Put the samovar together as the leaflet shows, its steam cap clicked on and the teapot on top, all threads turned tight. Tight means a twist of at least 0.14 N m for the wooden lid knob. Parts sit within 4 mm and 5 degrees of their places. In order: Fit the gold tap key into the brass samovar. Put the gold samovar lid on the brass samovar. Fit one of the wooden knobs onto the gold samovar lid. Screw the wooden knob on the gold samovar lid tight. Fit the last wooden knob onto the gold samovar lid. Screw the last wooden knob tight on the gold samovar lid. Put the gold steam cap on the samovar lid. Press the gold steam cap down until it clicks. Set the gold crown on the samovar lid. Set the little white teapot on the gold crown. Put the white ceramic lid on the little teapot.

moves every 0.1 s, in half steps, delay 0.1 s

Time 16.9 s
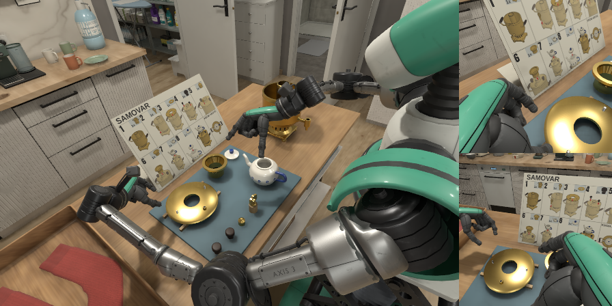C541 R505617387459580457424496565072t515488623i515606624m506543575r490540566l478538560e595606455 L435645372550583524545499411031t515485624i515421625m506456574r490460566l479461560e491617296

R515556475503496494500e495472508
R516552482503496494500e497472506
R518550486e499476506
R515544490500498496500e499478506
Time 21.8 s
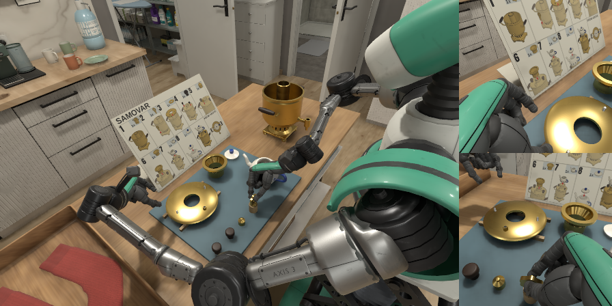C541 R509656377466584458422501563000t515537624i517554626m506544573r490541565l479539559e593609452 L435645372550583524545499411031t515485624i515421625m506456574r490460566l479461560e491617296

R502466500m500500497r500500497e493474507
R501446506m500500497r500500497l501501497e495462512
R503436514i501489496m500500497r500500497e503458514
R504434539m500500497r500500497l500500498e526454525
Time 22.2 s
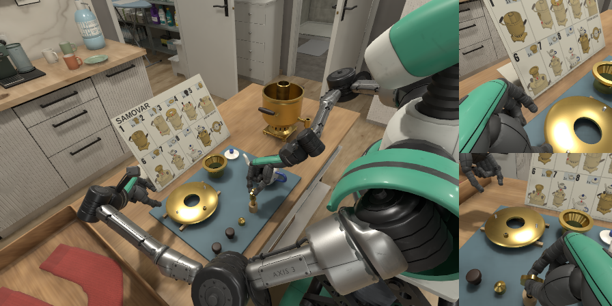C541 R510646379466584458423501563000t515539624i517555625m506544569r490540561l479540555e593604454 L435645372550583524545499411031t515485624i515421625m506456574r490460566l479461560e491617296

R509438569m500500497r500500497l500500498e557450534
R512446594e582448539
R517452604t502510497m500500497r500501497l500501498e597450532
R525460607e604454523
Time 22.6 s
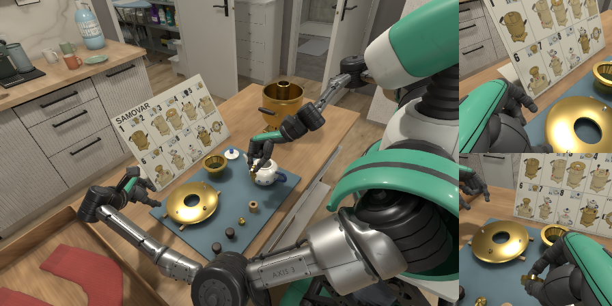C541 R512634395466584458423501563000t515539624i516555625m506544566r490540558l479540553e607595461 L435645373550583524545499411031t515485624i515421625m506456574r490460566l479461560e491617296

R529462606m500500497l500501499
R537464604m500501498r499501499l500501499
R544464601
R554468598
